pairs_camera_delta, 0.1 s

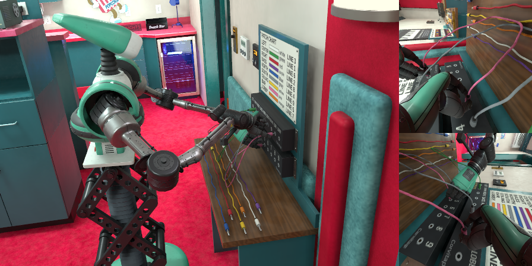R 262 6 1374, 83 45 32, -13 -40 91, 0, tips 15 35 124, 19 55 126, 6 43 72, -10 41 64, -21 39 58. L 250 52 1544, 83 45 32, -13 -40 91, 1, tips 15 -35 123, 17 -58 125, 6 -44 71, -10 -41 63, -21 -39 57. Base. Camera 1638, -8 -91 -41

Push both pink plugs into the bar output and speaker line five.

R: position x=+3 y=-1 z=-1 thumb thumb_x=+3 thumb_y=+27 thumb_z=-12 index index_x=+2 index_y=-25 index_z=-13 middle middle_x=+0 middle_y=+0 middle_z=-3 ring ring_x=+0 ring_y=+0 ring_z=-3 little little_x=+1 little_y=+0 little_z=-3 | L: position x=+3 y=+0 z=+1 thumb thumb_x=+3 thumb_y=-25 thumb_z=-11 index index_x=+4 index_y=+25 index_z=-12 middle middle_x=+0 middle_y=+0 middle_z=-2 ring ring_x=+0 ring_y=+0 ring_z=-2 little little_x=+1 little_y=+0 little_z=-3
